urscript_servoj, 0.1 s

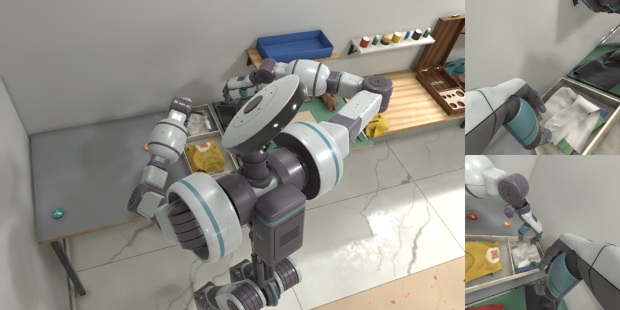R joints 80 79 -77 112 79 -42 2, 626 -387 218, 1 0 -100, 85 53 1, 25, tips 21 35 153, 30 80 154, 6 81 154. L joints 56 3 -50 80 18 -65 20, 756 -202 80, 6 -4 -100, -85 52 -8, 40, tips 21 -28 153, 30 -88 155, 5 -88 154. Torso joints 524. Base. Camera -381 511 1531, 45 -42 -78, -58 -81 10
servoj([1.3959, 1.3779, -1.3519, 1.9514, 1.3787, -0.7294, 0.0330]) # right
rq_move(202) # right
set_thumb([0.021, 0.035, 0.153]) # right
set_index([0.030, 0.080, 0.154]) # right
set_middle([0.006, 0.081, 0.154]) # right
servoj([0.9714, 0.0472, -0.8729, 1.3948, 0.3116, -1.1270, 0.3530]) # left
rq_move(170) # left
set_thumb([0.021, -0.028, 0.153]) # left
set_index([0.030, -0.088, 0.155]) # left
set_middle([0.005, -0.088, 0.154]) # left
set_torso([0.524])
set_base([0.000, 0.000, 0.0000])

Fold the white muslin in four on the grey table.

servoj([1.3960, 1.3772, -1.3519, 1.9508, 1.3795, -0.7296, 0.0318]) # right
set_thumb([0.021, 0.036, 0.153]) # right
set_middle([0.006, 0.080, 0.155]) # right
servoj([0.9710, 0.0417, -0.8748, 1.3773, 0.3125, -1.1214, 0.3498]) # left
set_base([0.000, 0.000, -0.0001])
